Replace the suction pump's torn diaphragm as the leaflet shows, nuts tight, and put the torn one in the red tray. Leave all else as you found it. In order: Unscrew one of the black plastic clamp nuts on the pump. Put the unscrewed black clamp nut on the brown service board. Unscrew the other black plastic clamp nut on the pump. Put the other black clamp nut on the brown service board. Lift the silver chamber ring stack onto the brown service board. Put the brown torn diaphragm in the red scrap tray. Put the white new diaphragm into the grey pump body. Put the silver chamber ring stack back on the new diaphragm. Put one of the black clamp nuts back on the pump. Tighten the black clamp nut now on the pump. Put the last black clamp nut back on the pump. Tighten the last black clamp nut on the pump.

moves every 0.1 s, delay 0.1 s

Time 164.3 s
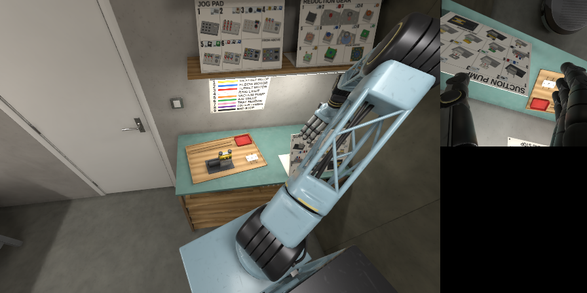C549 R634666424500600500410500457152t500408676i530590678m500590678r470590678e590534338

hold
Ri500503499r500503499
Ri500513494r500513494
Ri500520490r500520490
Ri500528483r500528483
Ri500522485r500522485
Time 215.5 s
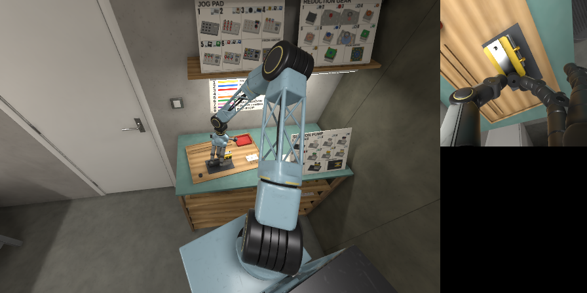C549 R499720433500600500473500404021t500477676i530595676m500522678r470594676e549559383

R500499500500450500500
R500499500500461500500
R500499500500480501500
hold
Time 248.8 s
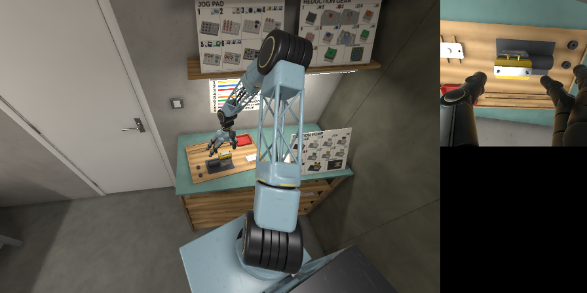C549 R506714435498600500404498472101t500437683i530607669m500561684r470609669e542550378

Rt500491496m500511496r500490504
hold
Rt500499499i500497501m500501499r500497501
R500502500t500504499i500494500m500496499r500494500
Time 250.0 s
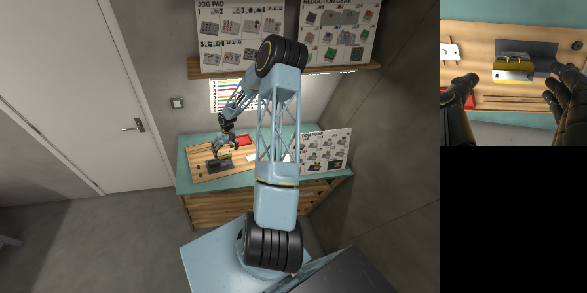C549 R507720435498600500404498472119t500425677i530569678m500568678r470569679e541554381

R500517500t500508499i500496500m500496500r500496500
R500517499t500509500i500495500m500496500r500496500
R501515500t500509500r500497500
R501514500t500499500i500498500r500498500
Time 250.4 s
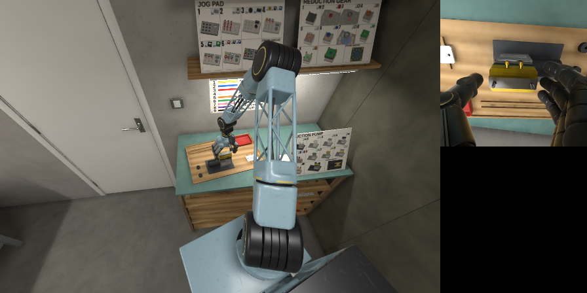C549 R507727435498600500404498472102t500433676i530560678m500559678r470560678e540559384

R500512500t500503500i500496500m500496500r500496500
R499510499t500501500i500499500m500499500r500499500
R499508500t500505500
R500507500t500505500i500499500m500499500r500498500
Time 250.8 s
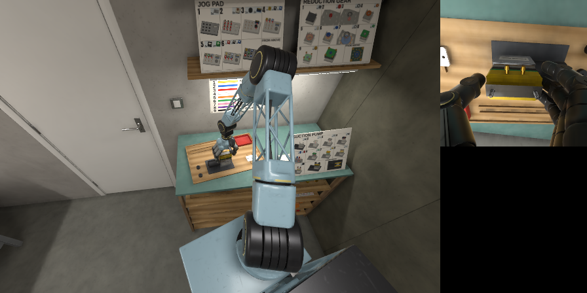C549 R507732435498600500404498472096t500437676i530556678m500556678r470557678e539562386

R501505500t500502500i500501500m500501500r500500499
Rt500501500
Rr500501500
R500500500t500501500
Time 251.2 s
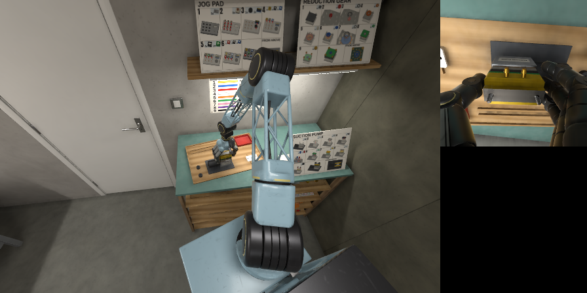C549 R507734435498600500404498472093t500440676i530556678m500556678r470556678e538564387

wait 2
Rt500503500i500497500m500497500r500496500
Rt500505500i500495500m500495500r500495500
Rr500495500
Ri500495500m500495500r500495500
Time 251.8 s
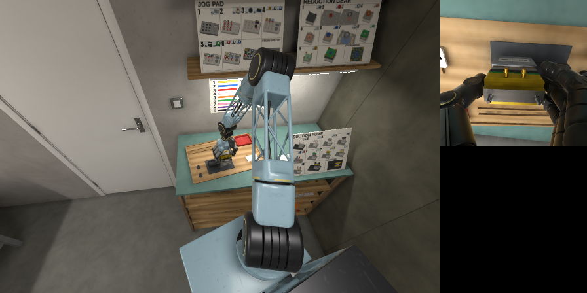C549 R507734435498600500404498472087t500443676i530554678m500553678r470553678e538564388

Rt500504500i500495500m500495500r500495500
Rt500504500i500495500m500495500r500495500
Rt500504500i500495500m500501500r500495500
Rt500499500i500495500m500501500r500495500
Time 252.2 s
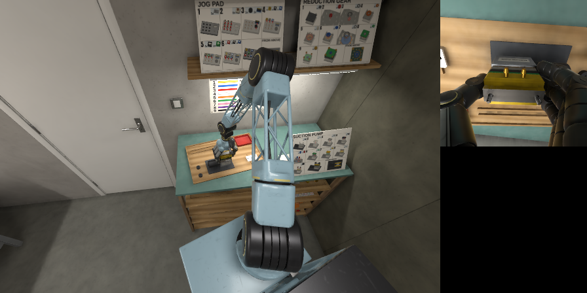C549 R507734435498600500404498472082t500446676i530548678m500551678r470548678e538564388

Ri500495500r500495500
Ri500499500r500495500
Rr500500499
Rt500505500i500498500m500498500r500499500
Rt500510499i500495499m500495499r500496499
Rt500513499i500493499m500494500r500494500
Rr500494499
Rt500513498i500492499m500493499r500492499
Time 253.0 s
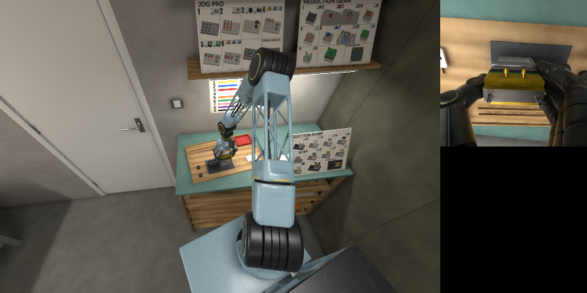C549 R507734435498600500404498472080t500448676i530545678m500551678r470543678e538564388

Rm500492499
Rt500512499
hold
R500498500
R500492500
R500485500
R500479499
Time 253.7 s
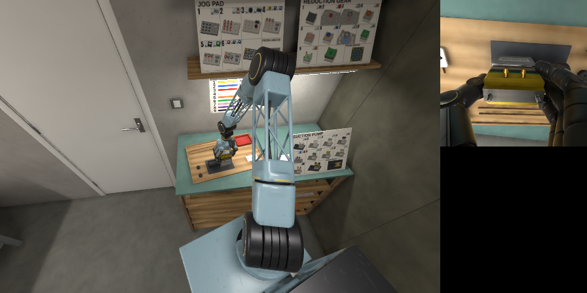C549 R507733435498600500404498472079t500448676i530544678m500550678r470543678e539563387

R500477499
R499476500
R500477500
R500477500499501500500
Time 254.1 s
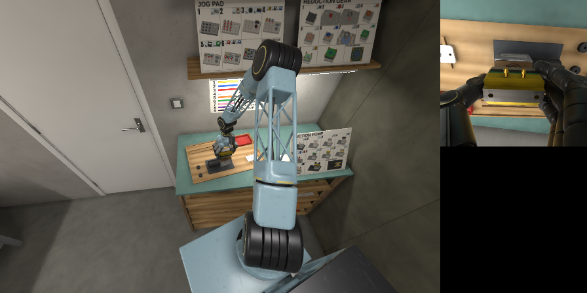C549 R507724435498600501404498472079t500448676i530544678m500550678r470543678e540557383

R500478501
R497476508
R495475517
R490482533
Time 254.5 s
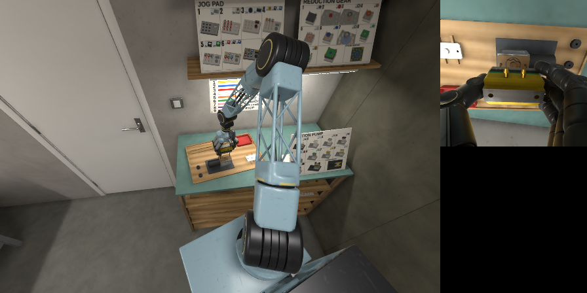C549 R506716436498600500404498473079t500448676i530544678m500550678r470543678e542552379

R486493547
R484503554
R483507555
R484515551
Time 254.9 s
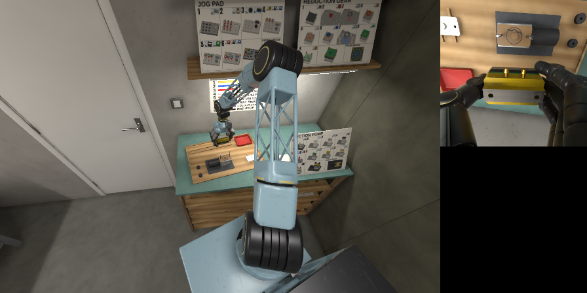C549 R502712452498600499404498473079t500448676i530544678m500550678r470543678e541559384

R486525547e489547525
R489539538e489551525
R492547529e489550522
R496552516e490546518
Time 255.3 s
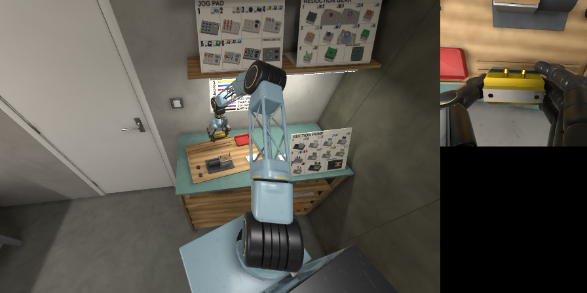C549 R496724472498600498404498473079t500448676i530544678m500550678r470543678e537577394

R497552508e490541514
R499546502e494534510
R500536501
R501524499
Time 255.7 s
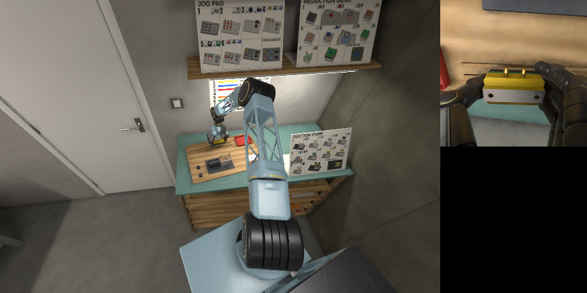C549 R495742476498600498404498473079t500448676i530544678m500550678r470543678e534595400

R500514499
R500505499
hold
hold
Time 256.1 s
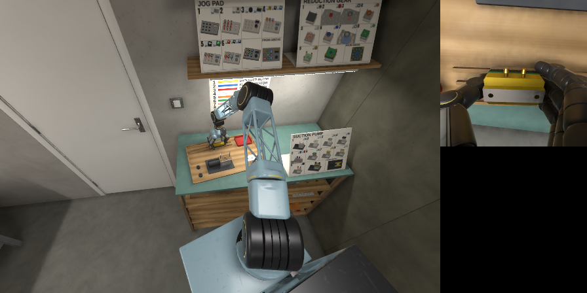C549 R495749476498600499404498473079t500448676i530544678m500550678r470542678e533600402

hold
R500500500t500510499i500495499m500495500r500495499
Rt500503500i500498500m500498500r500498500
Rt500499500i500501500m500501500r500501500
hold
Rt500499500i500501500m500501500r500501500
Rt500499500i500501500m500501500r500501500
Rt500497500i500503500m500503500r500503500
Rt500493500i500510500m500506500r500510500
Rt500491500i500513500m500507500r500515500
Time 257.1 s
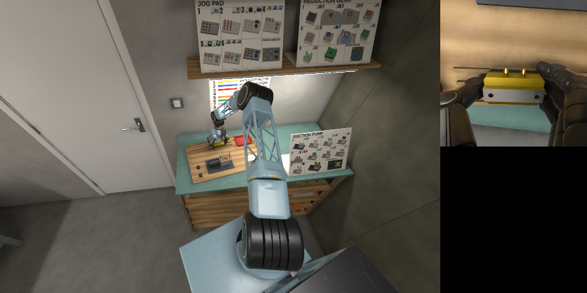C549 R495749476498600500404498473084t500445676i530546678m500552678r470545678e533600402

Rt500491500i500509500m500504500r500511500
Rt500493500m500501500r500505500
Rt500495500m500499500
R500499500i500499500
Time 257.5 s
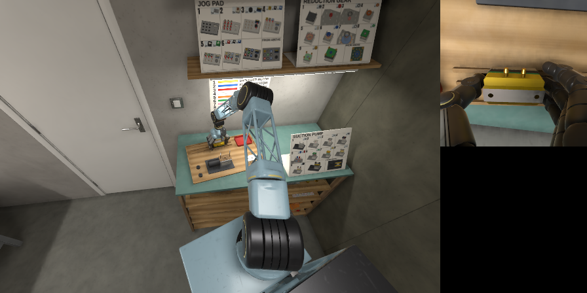C549 R495749476498600500404498473097t500438676i530557678m500558678r470557678e533600402

R500491500t500498500
R500481499t500500499
R500467498t500503500
R501457495t500505500
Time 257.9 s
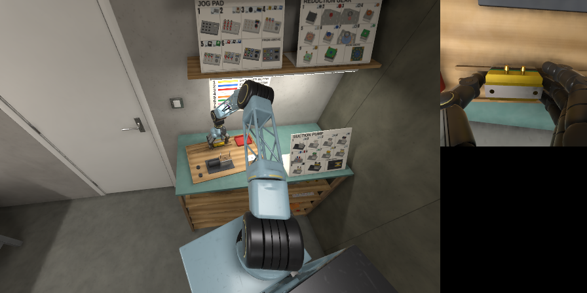C549 R495746476498600500404498473100t500435676i530557678m500557678r470557678e533597401

R504453486t500505500
R508457474
R512470462
R514484453
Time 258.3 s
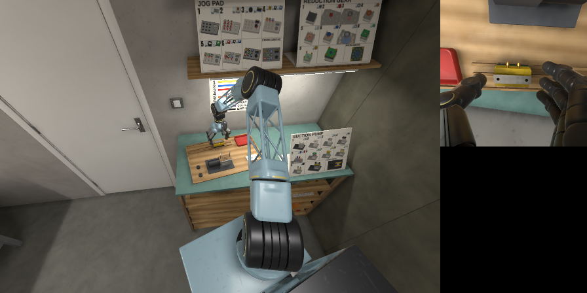C549 R496731472498600500404498473095t500439676i530557678m500557678r470557678e536580395

R516496448
R516501448
R515503450
R513504454
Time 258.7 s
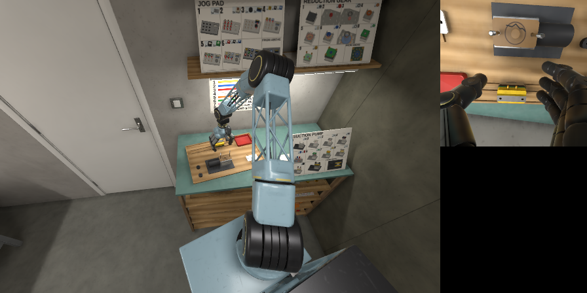C549 R502725451498600501404498473094t500440676i530557678m500557678r470557678e539565388

R511503464
R507502475
R504501488
hold
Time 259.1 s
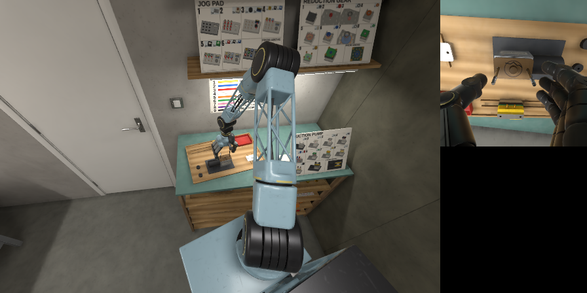C549 R506726437498600500404498473094t500440676i530557678m500557678r470557678e540559384

R500500500
hold
hold
R500505500
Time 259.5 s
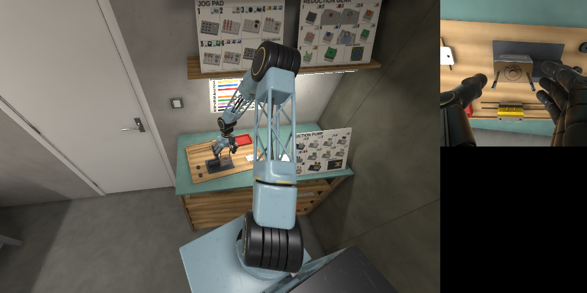C549 R507727435498600500404498473094t500440676i530557678m500557678r470557678e540559384

R500512500
R500518500
R500519500
R500515500
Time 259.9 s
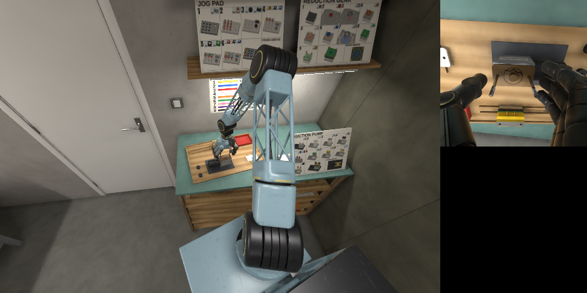C549 R507732435498600499404498473094t500440676i530557678m500557678r470557678e539562386

R500510499
hold
R500501500
hold
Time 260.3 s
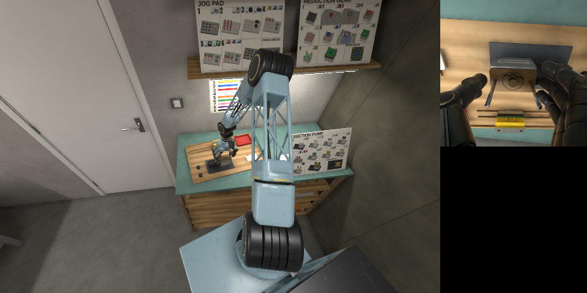C549 R507735435498600499404498473094t500440676i530557678m500557678r470557678e538565388

hold
Rt500503500i500497500m500496500r500496500
Rt500504500i500495500m500495500r500495500
Rt500504500i500495500m500495500r500495500
Rt500504500i500495500m500495500r500495500
Rt500504500i500495500m500495500r500495500
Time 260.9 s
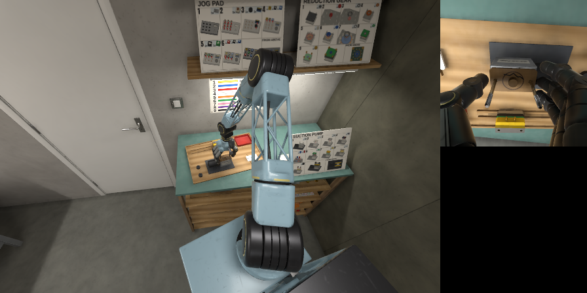C549 R507735435498600500404498473087t500443676i530553678m500553678r470553678e538565388

Rt500505500i500495500m500495500r500495500
Rt500505500i500495500m500495500r500495500
Rt500500501i500499500m500500501r500495500
R501500500t500502500m500499500r500499500
Rt500505500i500498500m500497500r500499500
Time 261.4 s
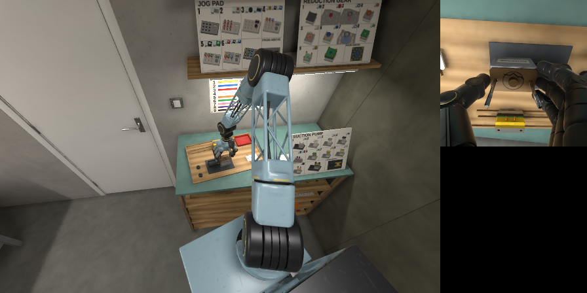C549 R507735435498600500404498473082t500446676i530549678m500551678r470548678e538565388

Rt500507500i500497500m500496500r500498500
Rm500495500
Ri500496500r500497500
hold
Rr500496500
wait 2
R500493500
R500484500
R500477500
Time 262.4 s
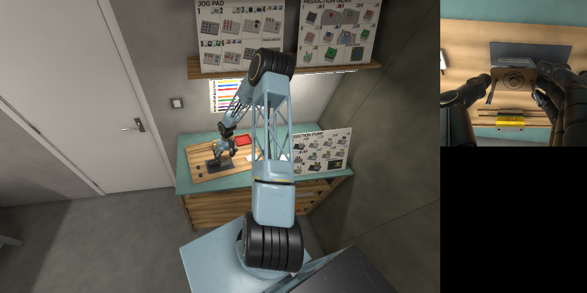C549 R507734435498600500404498473080t500448676i530546678m500551678r470546678e538564387

R500475499t500506499i500497499m500493499
R499474500
R499474500
R500473501
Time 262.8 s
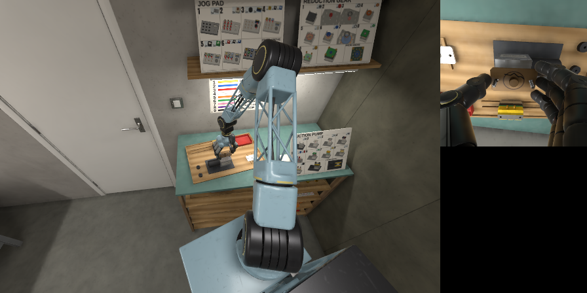C549 R507724435498600500404498473080t500448676i530545678m500551678r470546678e540557383

R502473503
R511477515e516492493
R520484528e522503500
R529494540500500499500e523514507
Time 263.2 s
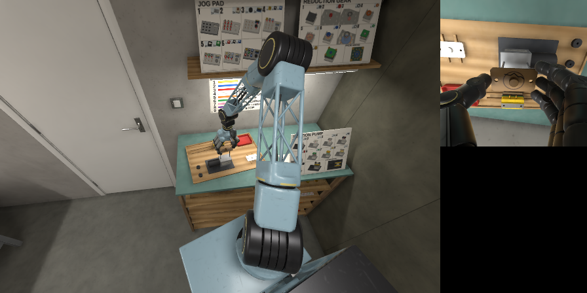C548 R509714439498600500404498472080t500448676i530545678m500551678r470546678e544551379

R532501544
R532505545501500498500
R532504546501500498500
R532505546501500497500
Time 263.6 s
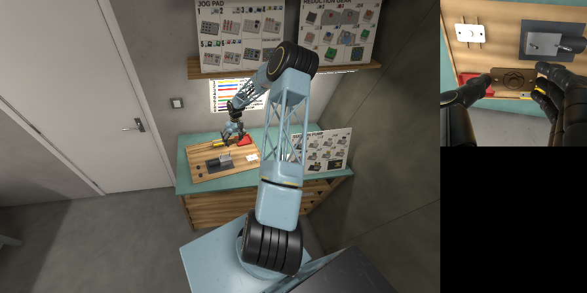C549 R520713454500600500404500472080t500448676i530545678m500551678r470546678e552559382

R533505546
R533507545501500498500
R533509545502500498500
R530517542502500497500i500499501r500498500
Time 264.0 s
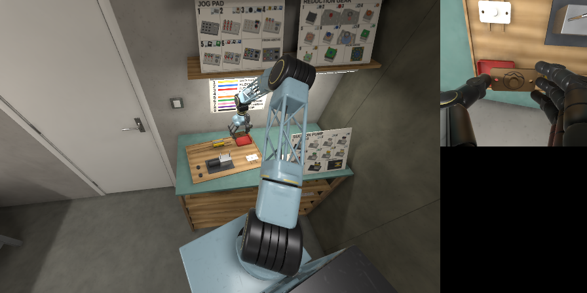C549 R535716474502600500404502472080t500448676i530545678m500551678r470546678e557570388

R526527538502500497500
R518536528
R512540518502500498500
R506534508
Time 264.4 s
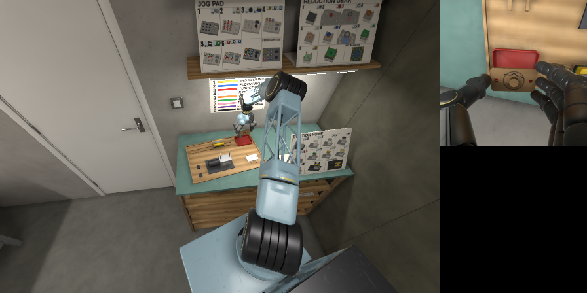C549 R545725487505600501404505472080t500448676i530545679m500551678r470545678e558587395

R501524503
R499512500501500499500
hold
hold
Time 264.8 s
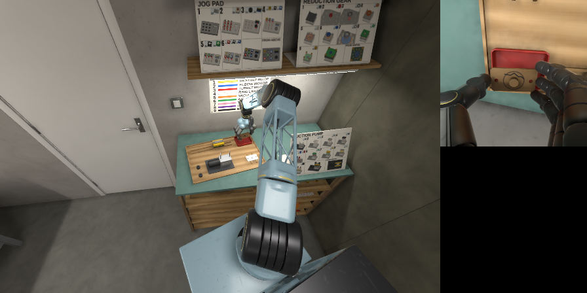C549 R546736489506600502404507473079t500448676i530545679m500551678r470545678e557596398

hold
R500500500
R500503500
R500509499
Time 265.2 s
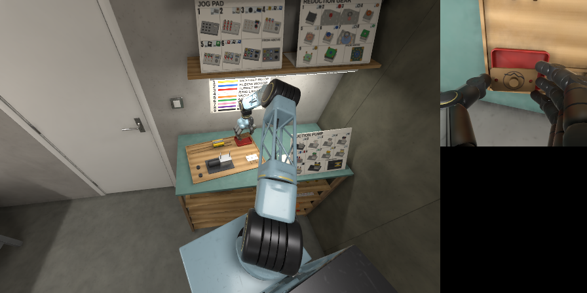C549 R546736489507600502404507473079t500448676i530545679m500551678r470545678e557596398

R500514499
R500518499
R500517500
R500513500
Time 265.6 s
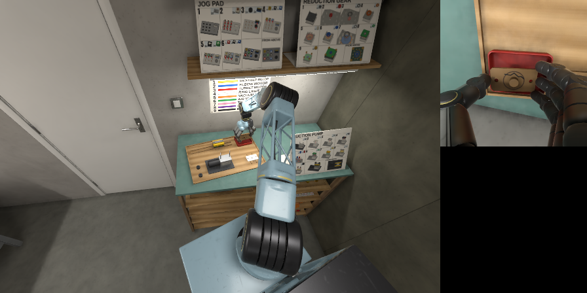C549 R546742489507600502404507473079t500448676i530545679m500551678r470545678e556599399

R500507500
hold
hold
hold
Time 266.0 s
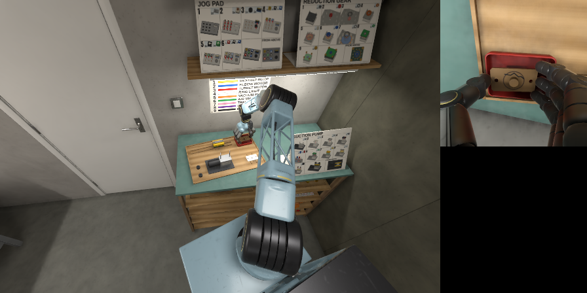C549 R546745489507600502404507473079t500448676i530545679m500551678r470545678e556602399

Rt500505500m500495500r500499500
Rt500502500i500499500m500498500
Rt500499500i500501500m500501500r500501500
hold
Rt500499500i500502500m500501500r500502500
Rt500499500m500501500
Rt500497500i500504500m500503500r500504500
Rt500496500i500505500m500503500r500505500
Rt500498500i500506500m500502500r500506500
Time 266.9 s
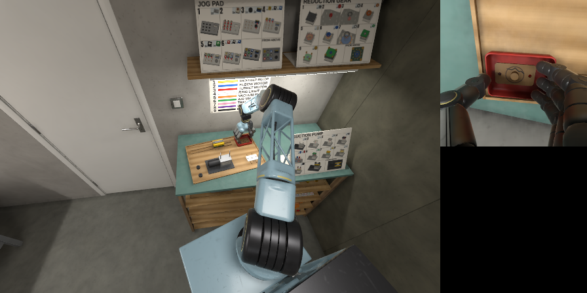C549 R546745489507600502404507473083t500446676i530547679m500552678r470547678e556602399

Rm500499500
R500498500m500499500
R500489500
R501479497
